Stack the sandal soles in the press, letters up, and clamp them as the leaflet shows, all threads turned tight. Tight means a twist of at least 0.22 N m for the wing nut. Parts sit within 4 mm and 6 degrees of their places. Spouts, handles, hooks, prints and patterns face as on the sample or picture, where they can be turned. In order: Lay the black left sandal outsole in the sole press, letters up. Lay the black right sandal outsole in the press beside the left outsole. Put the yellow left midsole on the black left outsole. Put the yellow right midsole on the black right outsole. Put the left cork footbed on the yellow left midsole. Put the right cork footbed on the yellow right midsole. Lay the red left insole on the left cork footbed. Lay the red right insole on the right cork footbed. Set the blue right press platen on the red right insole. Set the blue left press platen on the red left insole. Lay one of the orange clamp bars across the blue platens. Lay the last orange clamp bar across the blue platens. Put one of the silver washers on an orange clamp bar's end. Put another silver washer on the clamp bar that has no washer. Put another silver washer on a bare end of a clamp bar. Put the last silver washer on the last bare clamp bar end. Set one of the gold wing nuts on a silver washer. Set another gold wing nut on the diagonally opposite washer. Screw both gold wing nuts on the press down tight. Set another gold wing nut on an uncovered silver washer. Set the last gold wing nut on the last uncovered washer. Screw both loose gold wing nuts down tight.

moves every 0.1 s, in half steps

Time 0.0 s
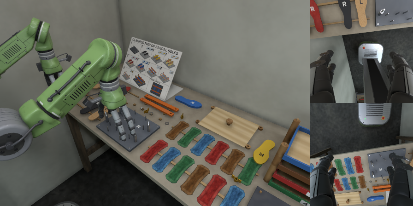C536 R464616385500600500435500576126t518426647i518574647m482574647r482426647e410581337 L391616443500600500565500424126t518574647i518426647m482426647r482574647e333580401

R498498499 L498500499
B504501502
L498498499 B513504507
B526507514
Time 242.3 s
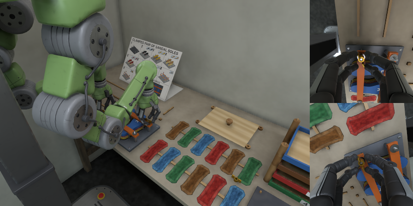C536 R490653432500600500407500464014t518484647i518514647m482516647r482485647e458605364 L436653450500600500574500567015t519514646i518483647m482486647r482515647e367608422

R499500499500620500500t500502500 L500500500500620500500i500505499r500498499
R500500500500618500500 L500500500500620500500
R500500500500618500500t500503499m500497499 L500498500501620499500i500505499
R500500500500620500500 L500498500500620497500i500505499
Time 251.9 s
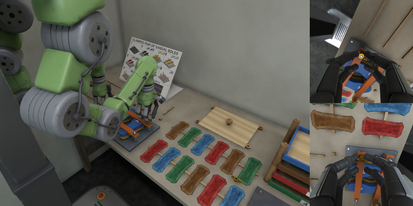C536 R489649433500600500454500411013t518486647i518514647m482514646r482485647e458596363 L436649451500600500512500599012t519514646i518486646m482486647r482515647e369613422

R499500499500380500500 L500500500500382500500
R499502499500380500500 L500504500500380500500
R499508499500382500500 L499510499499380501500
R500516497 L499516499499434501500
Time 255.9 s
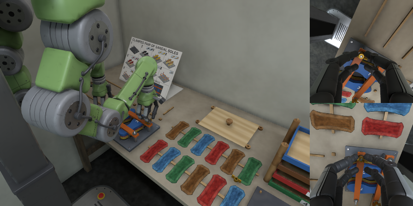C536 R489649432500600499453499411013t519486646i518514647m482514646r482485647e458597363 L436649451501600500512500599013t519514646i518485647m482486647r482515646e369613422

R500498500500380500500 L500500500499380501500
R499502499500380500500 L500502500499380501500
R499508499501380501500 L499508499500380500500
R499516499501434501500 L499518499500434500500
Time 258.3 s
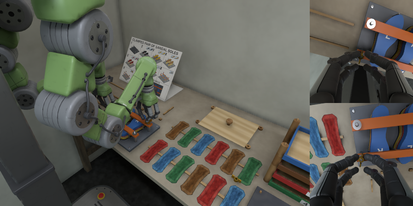C536 R490649433500600500424500564010t519488646i518514647m482513646r482485647e459604365 L436649451500600500594500467008t519514646i518490645m482486647r482513646e368610422

R499500499500380500500t500498500 L500500500500380500500i500496501
R500500500500380500500 L500500500500380500500i500496501
R499500499500380500500 L499500499500380500500
R499498499500380500500 L499500499500380500500
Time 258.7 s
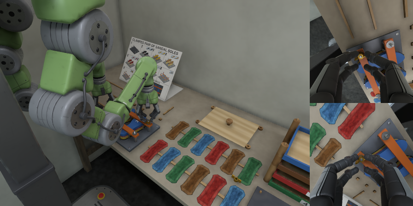C536 R489650432500600499402500480012t519486646i518514647m482514646r482485647e458601364 L436649451500600500585500553012t519514646i518486646m482486647r482514646e369612422

R499498499500382500500 L499500499500382500500
R499500499500380500500 L499500499499380501500
R499500499500380500500e497462494 L499500499499380501500
R499498499500380500500 L500500500500380500500
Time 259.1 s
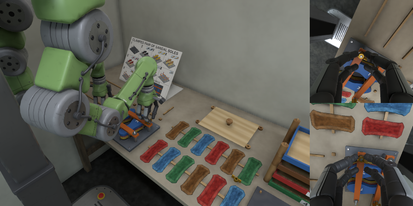C536 R489649433500600499454499411013t519486646i518514647m482514646r482485647e458596363 L436649451500600500511500599013t519514646i518486646m482486647r482514646e370614423

R499498499501380501500 L499500499500382500500
R500502500501382501500 L499502499500382500500
R500506500500382500500 L499506499499380501500
R499508499500408500500 L500508500499408501500
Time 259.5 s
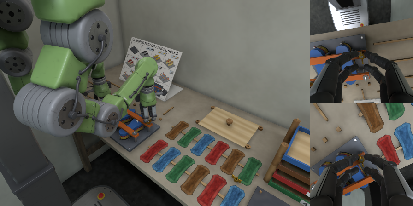C536 R489650433500600499538499407013t519486646i518514647m482514646r482485647e458592363 L436650451500600500432500573013t519514646i518486647m482486647r482514646e370615423

R499504499500454500500 L500504500500454500500
hold
hold
R499498499501500499500
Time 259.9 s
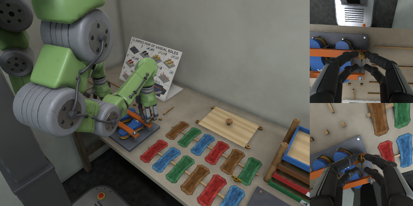C536 R490651433500600500548500412013t519486646i518514647m482514646r482485647e458591363 L436650451500600500424500565013t519514646i518486647m482486647r482514646e370615423

hold
L499500499
R500508497 L499508499
R501522499 L499522499
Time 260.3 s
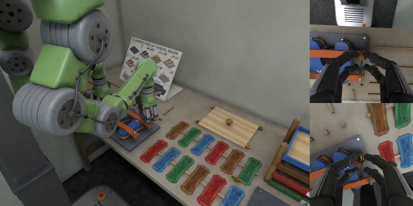C536 R490652432500600500548500413013t519486646i518514647m482514646r482485647e458591362 L436652451500600500424500565013t519514646i518486647m482486647r482514646e369615423

R500524500 L499524499
hold
hold
hold
hold
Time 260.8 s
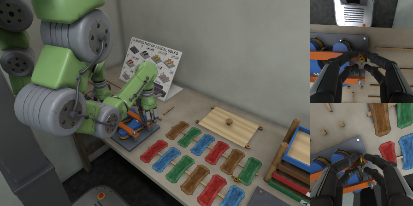C536 R490654433501600500548500412013t519486646i518514647m482514646r482485647e458593362 L436654451500600500424500565013t519514646i518486646m482486647r482514646e368615422

R499500499500496500500t500504500i500495500m500496500r500505500 L500500500t500495500i500505500m500506500r500496500
R499502499500492500500 L500502500
Ri500495500m500496500r500505500 Li500505500r500496500
R499500499500498500500t500504500i500495500m500495500r500505500 Lt500495500i500505500m500506499r500495500
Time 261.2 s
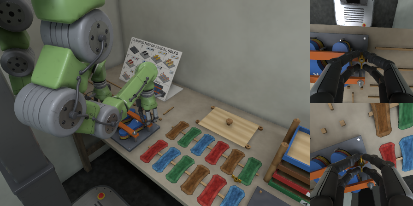C536 R490655432500600500552500414004t519490646i518510647m482510646r482490647e458593362 L436655451500600500424500565004t519510647i518490647m482491647r482511646e368615422

Ri500495500r500505500 Lt499500500i500505500m500505500
Rt500504501i500495500m500495500r500505500 Lt500501500i500505500m500502500r500495500
Rt500503498i500493497m500493497r500507497 Lt500492496i500511495m500512494r500489495
R500500500t500512494i500481490m500482490r500519490 Lt500483492i500521488m500523487r500478488
Rt500519488i500471481m500471482r500529481 Lt500477487i500530479m500531479r500469479
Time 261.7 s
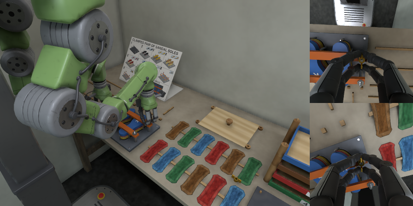C536 R490655432500600500552500414000t519492646i518507647m482508647r482493647e458593362 L436655451500600500424500565000t519508646i518493647m482494647r482508647e368615422

Rt500521488i500470480m500470481r500531480 L499498499500508500500t500478488i500529481r500470481
Rt500520489 L499498499500542500500
R500498500500506500500t500519489i500471481r500529481 L500498497500578500500m500529481
R500496500500544500500 L499498499500596500500t500480489i500529481
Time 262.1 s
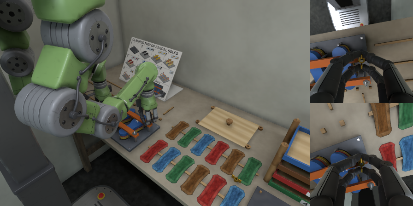C536 R490655432500600500550500413000t519493646i518506646m482507646r482494646e458593363 L436655451500600500447500585000t519507646i518494646m482494646r482508646e368615422

R500496500500584500500 L499498499501602499500t500482491i500526484m500526485r500474485
R500496500500602500500 L499498499501602499500t500485492i500524486m500523487r500477487
R499496499501606499500 L499498499500602500500t500487493i500522487m500521488r500479488
R499498499501608499500 L500498500500602500500t499486492i500524486m500522487r500477487
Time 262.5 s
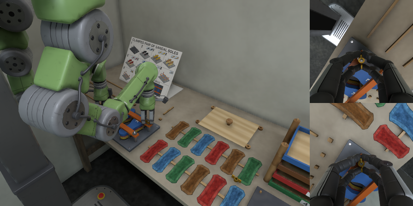C536 R490655432500600500483500401000t519492646i518506646m482507646r482494646e458596362 L436655450500600500519501598000t519506646i518492646m482495646r482508646e368615422

R500498500500604500500 L500498500501598499500t499484491i500527483m500525485r500474484
R500496500500592500500i500473483r500528483 L500498500501588499500t499483491i500532480m500527483r500470482
R499496499500572500500 L500498500500572500500t500483490i500533478m500528482r500468480
R499496499500542500500 L499496501500542500500t500484491i500532481m500526483
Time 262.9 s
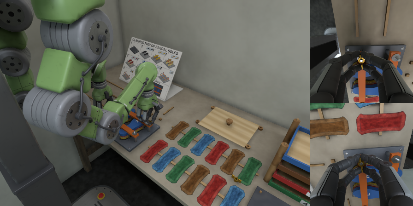C536 R490655433500600500426500432000t518490646i518504645m482509646r482496645e458599363 L436655450500600500574501568000t519504645i518490646m482496645r482510646e368615422

Rt500522488i500476485r500525484 L499496501501516499500r500469481
Lm500525484
Rm500467480r500523485
R499496499500504500500t501518492i500482490m500474487r500518490 Lt499488494i500526486m500519489r500475487
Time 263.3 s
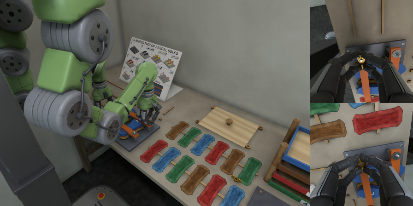C536 R490655433500600500423500437000t518490646i518504645m482510647r482497645e458599363 L436655450500600500578500563000t519504645i518490647m482497645r482510646e368615422

Rt500506498i500494497m500491497r500506497 L500496503t500496498i500509497m500507497r500491497
Rt500499500i500501500m500501500r500499500 Lt500501500i500499500m500499500r500500501
R499496499i500501500r500499500 Lt500501500m500499500r500501500
R500492500t500499499i500502499m500501499r500498499 L500492500t500502499i500499499m500499499r500501499
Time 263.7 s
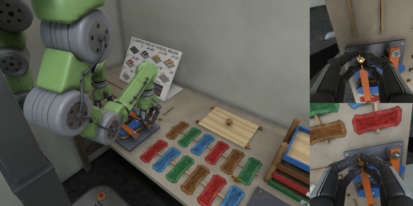C536 R490654432500600500422500438002t518487647i518505646m482513647r482495646e458599363 L436654450500600500578500562003t519505645i518487648m482494646r482512648e368614422

R504472499t500499499i500502499m500501499r500498499 L499472501500498500500t500503500i500500499m500499499r500502499
R514450495t500495499i500508500m500504499r500493500 L504450507500492500500t500507500i500497499m500493499r500505499
R552458486500498500500t501490500i500515501m500509499r500485501 L518456532500466500500t500513502i500491499m500484500r500511500
R595480477t501492501m500508500 L531476558500440500500t500513502i500491500m500485501r500509500
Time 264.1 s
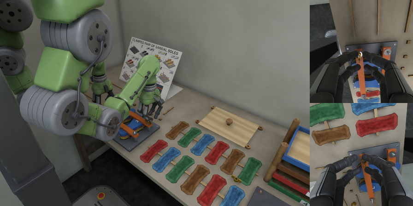C536 R495647431500600500422500438013t518482646i518512645m482517646r482489645e459596364 L438647454500600500571500571012t519512645i518484647m482489645r482516646e373613424

R618500472500498500500t501496500i500510501r500489501 L530498575500426500500i500494500
R624514467500496500500e535492530 L522510582500424500500t500505500r500502500
R613520449500496500500e532492517 L515516580500424500500
R602520428500496500500 L511516576500424500500
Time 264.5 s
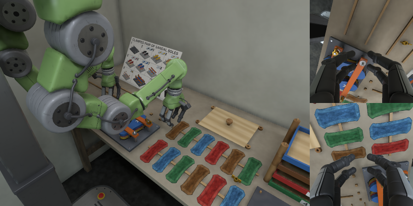C536 R520649424499600501423499436027t519478646i518521646m482522647r482479646e465594370 L443648471500600499522501597028t519521646i518478647m482479646r482522647e384613429

R591520413501496499500 L507514571503424500500
R586518407501494499500 L506512570503424500500
R582522405 L507514571503424500500
R583522407499496499500 L510516574503424500500
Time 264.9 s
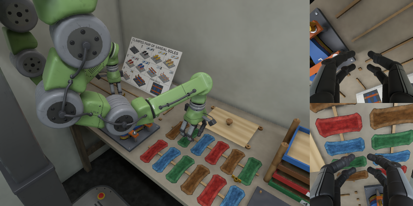C536 R539653405498600502425500434027t519478646i518521646m482522647r482478646e472594369 L445652486500600499465501594028t519522646i518478647m482478646r482522647e393616437

R586522407499494499500 L511516579500424500500
R584522405500494500500 L511518581500424500500
R584522405501496499500 L510526583503428500500
R583520407500496497500 L509536578503436500500
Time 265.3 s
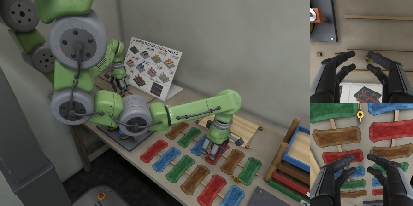C536 R558658385497600503428500431027t519478646i518521646m482522647r482478646e484594368 L448657504500600499421500561028t519522646i518478647m482478646r482522647e400614448

R577520412 L506544551501462499500
R568520420499498499500 L502544523501486499500e502484509
R550524439 L498528504e497488497
R533526462 Le497494494
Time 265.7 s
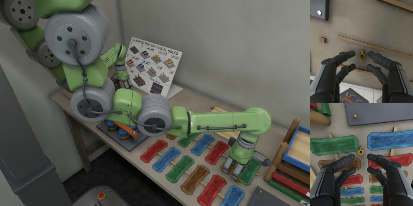C536 R573663368497600503429500430027t519478646i518521646m482522647r482478646e498590364 L449665512500600499411500546028t519522646i518478647m482478646r482522647e402611452

R514520482
hold
R497498500
hold
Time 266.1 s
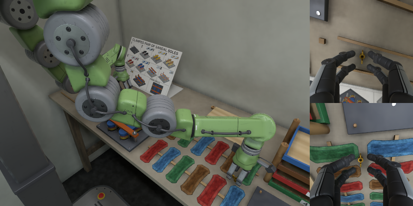C536 R575665366497600502429500430027t519478646i518521646m482522647r482478646e500590363 L449665512500600500411500546028t519522646i518478647m482478646r482522647e402611451

hold
hold
R497500500
hold
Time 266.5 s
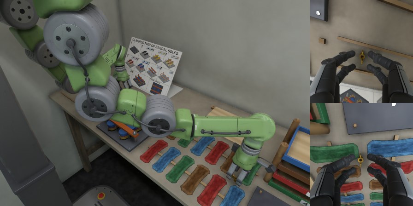C536 R575665366498600502429500430027t519478646i518521646m482522647r482478646e500590363 L449665512500600500411500546028t519522646i518478647m482478646r482522647e402611451

R496498501
hold
hold
hold
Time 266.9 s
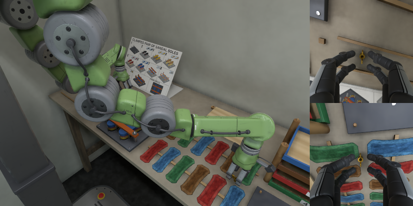C536 R575665366498600502429500430027t519478646i518521646m482522647r482478646e500591363 L449665512500600500411500546028t519522646i518478647m482478646r482522647e402611451

R499506501499502499500t500504500i500496500m500495500r500504500 L499508501500502500500t500496500i500505500m500504500r500495500
R498514504497502497500 L499514501500504500500
R497516505497502497500m500495500r500504500 L499518501500504500500i500505500r500495500
R498516504t500504500i500496500m500495500r500504500 L496518501t500496501i500505500m500504501r500495500
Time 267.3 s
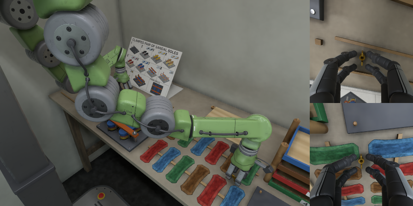C536 R575669367499600501428500431020t519482646i518518646m482517647r482482646e499592364 L449669512500600500413500549020t519518646i518483647m482482646r482517647e402611451

R499514501500500497500t500504500i500496500m500495500r500504500 L497516500i500505500m500504501r500495500
R499510499m500495500r500504500 L497510500t500496500i500505500m500504500r500495500
Rt500504500i500496500m500495500r500504500 L497504500t500495500i500505500m500506500r500495500
Rt500504500i500496500m500495500r500504500 Lt500494500i500505500m500506500r500495500
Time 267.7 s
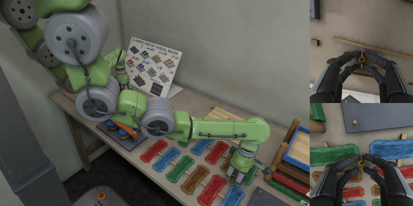C536 R575671367500600501428501431011t519487646i518514646m482512647r482486646e499593364 L449671512500600500413500549009t519513647i518488647m482487647r482512647e402611451

Ri500496500m500495500r500504500 Li500505500m500505500r500495500
R497498500t500504500i500496500m500495500r500505500 Lt500495500i500505500m500506500r500495500
Rt500504500i500496500m500495500r500505500 Lt500495500i500505500m500506500r500495500
Ri500496500m500495500r500505500 Lt499498499i500502499m500502499r500498499
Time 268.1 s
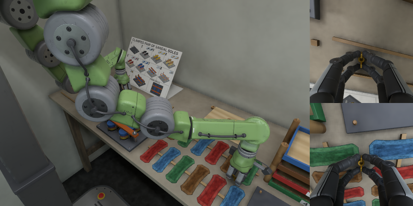C536 R575671367500600501428501431002t519491646i518510646m482508647r482490647e499593364 L449671512500600500413500549001t519508647i518491648m482491648r482508647e402611451

Rt500504501i500496501m500499500r500499500 Lt499493496i500511494m500510494r500489494
Rt500505498i500492497m500490496r500509496 Lt500487493i500520489m500519489r500480489
Rt500511494i500483491m500481489r500518490 Lt500483491i500525486m500524486r500476486
R496496501t500516490i500476485m500475484r500526485 L497496497i500523487r500477487
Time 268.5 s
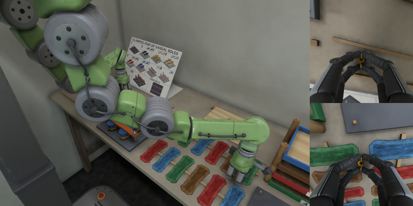C536 R575671367500600501428501431000t519493646i518508646m482506646r482491646e499593364 L449671512500600500413500549000t519507646i518493646m482493646r482506646e402611451

R488474508i500478487m500476486r500525487 L499474487501502499500i500523487m500522488r500478488
R478454520500498500500t500515492m500477487 L500450470t500487494i500520490m500519491r500482491
R451454544500488500500 L499440436500506500500t500489494i500518491m500516492r500484492
R427462568500474500500 L501442402499512501500t500487493i500520489m500519490r500482490
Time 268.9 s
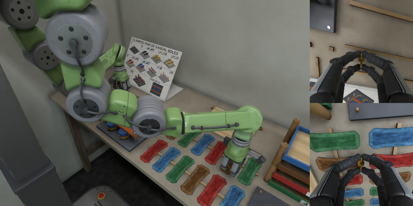C536 R568663374500600501432501426000t519493646i518507646m482505646r482491646e493593365 L449661502500600501414500552000t519507646i518493646m482493646r482506646e399613447

R414470580500462500500 L502448385499516501500t500485492i500522488m500521489r500479489
R410476586500452500500 L502454380500516500500t500484492i500523487m500522488r500478488
R412480587500446503500 L502460385497512500500
R412480587500442503500 L504466397497510500500
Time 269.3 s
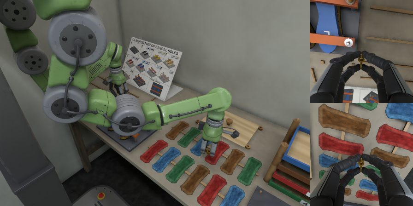C536 R549657392501600500463500407000t519493646i518507646m482505646r482491646e477593368 L450651478500600501420500560000t519507646i518493646m482493646r482506646e392615435

R412480587501438501500 L503480419497508500500
R410482589501436501500 L502496445
R409482587501436501500 L500502470
R410480586501436501500
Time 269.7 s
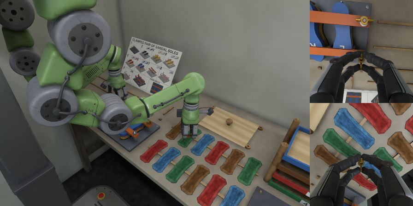C536 R531653410501600500509500400000t519493646i518507646m482505646r482491646e467592368 L450649467500600500422500562000t519507646i518493646m482493646r482506646e388615431

R406480581501436501500
R400482571501436501500
R389486541501438501500e463484471
R379488512501440501500e456490454
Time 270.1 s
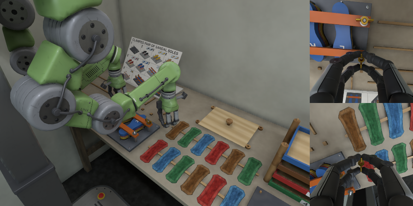C536 R509650423501600500552500415000t519493646i518507646m482505646r482491646e460590365 L451650468500600500422500562000t519507646i518493646m482493646r482506646e388615431

R374488492501446501500e457502440
R376488482500452503500e465514434
R385490477500462503500e477522435
R399494475500476503500e488524438
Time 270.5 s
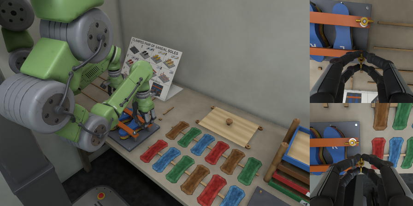C536 R483647419501600500576500435000t519493646i518507646m482505646r482491646e452592351 L450650467500600500422500562000t519507646i518493646m482493646r482506646e388615431

R428504476500488503500e495522453
R453514480e500520467
R475512487
hold
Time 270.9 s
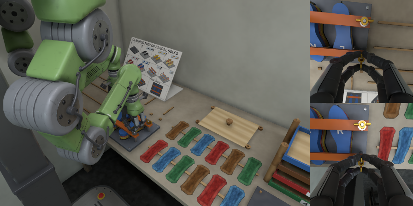C536 R475649416500600500578500438000t519493646i518507646m482505646r482491646e451595343 L450650467500600500422500562000t519507646i518493646m482493646r482506646e388615431

hold
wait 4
L500500500
hold
hold
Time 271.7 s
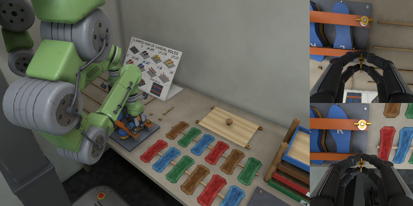C536 R475649416500600500578500438000t519493646i518507646m482505646r482491646e451595343 L451650468500600500422500562000t519507646i518493646m482493646r482506646e389615431

hold
R499506499500494500500 L499504499501498501500e496494498
R497512497500488500500e501508499 L499508499501496501500
Re501512499 L499506499e500500500
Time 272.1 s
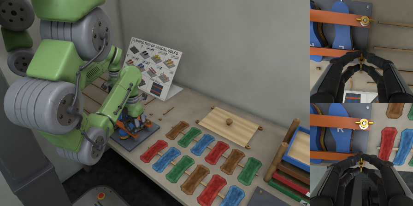C536 R475651415500600500581500442000t519493646i518507646m482505646r482491646e451596343 L450651468499600500421499561000t519507646i518493646m482493646r482506646e388615431

R499502499 L500506500e495498497
R499502501 L500506500e495496497
R499506501e501510501 L499510499e495502497
R499508499t499515492i500478487m500478488 L499512499e495504497
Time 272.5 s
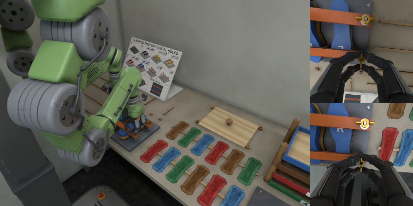C536 R475652416500600500581500442000t519493646i518507646m482505646r482492646e451597343 L451653468500600500420500561000t519507646i518493646m482493646r482506646e388614431

R499508499 L499510499500508500500e495502497
R499512499 L497504497500546500500e497500497
R500510500500506500500 L497502497500588500500
R500504500501544499500 L499502499500608500500
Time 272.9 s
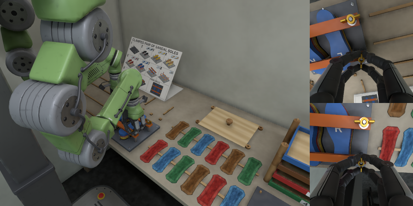C536 R475653415499600500578501437000t518493646i518507645m482506646r482492646e451598343 L451653468500600500453500588000t519507646i518493646m482493646r482506646e388614431

R497502500500584497500 L497502500500610500500
R499502501499602499500 L497502500500612500500
R499502501500606500500 L497502500501612501500
R499502501500606500500e500506500 L499502501501612501500e499500499
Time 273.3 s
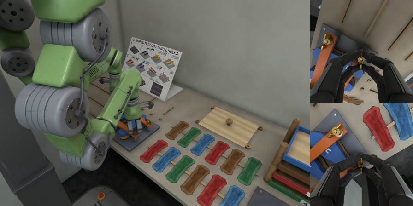C536 R474653416500600500515500401000t518493646i518507646m482506646r482492646e452601343 L451654467500600501533500594000t519507646i518493646m482493646r482506646e387613431

R499502501500606500500 L499502501500612500500
R499502501500606500500 L499502501500612500500
R499502501500606500500 L500502503500612500500
R499502501500608500500 L500502503500614500500
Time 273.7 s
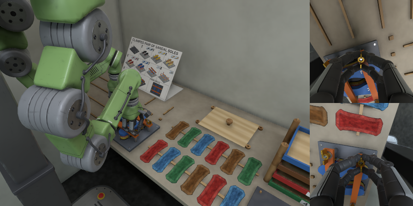C536 R474653416500600501441501419000t518493646i518507645m482506646r482492646e452603343 L451654467500600500592500539000t519506646i518492646m482493646r482506646e387612430

R500502503500608500500 L500502503500614500500
R500502503499606501500 L500502503500612500500
R501502501499606501500 L501502504500604500500
R501502501499606501500 L503502503500566500500
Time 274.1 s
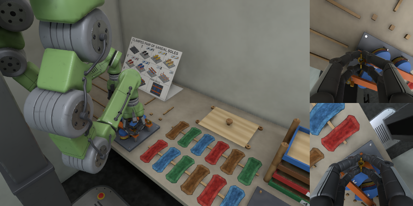C536 R475653416500600501401500485000t518493646i518507645m482506646r482492646e452606344 L450654467499600501594501465000t519506646i518492646m482493646r482506646e386610430

R501502501500606500500 L503500503500526500500
R501502501500606500500t500515492r500523488
R501502501499606501500
R500502500499606501500
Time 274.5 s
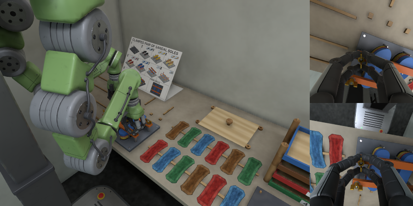C536 R475654416500600500420500560000t519493646i518507645m482506646r482492646e452608345 L450654467499600501592501460000t519506646i518492646m482493646r482506646e386609430

R500502500500598500500
R500502500500562500500
R500502500499524501500
hold
